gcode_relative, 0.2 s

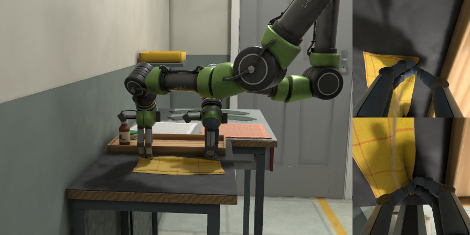R 408 -43 818, 0 6 -100, 5 -100 -6, 0, tips 0 -1 144, 12 14 144, -12 9 148. L 600 -39 818, 0 9 -100, 5 -99 -9, 0, tips 0 5 145, 12 0 146, -12 -3 147. Base. Camera 316 1102 1154, 16 -97 -19, -99 -17 -1

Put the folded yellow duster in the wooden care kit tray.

T1 G91 G1 X0.1 Y0.0 Z5.1
T2 G91 G1 X0.0 Y1.0 Z7.0 A0.0 B0.0 C0.0 S16.9
T2 M100 (thumb) 0.0 30.0 7.0
T2 M100 (index) 0.0 -31.1 5.0
T2 M100 (middle) 0.0 -25.0 5.0
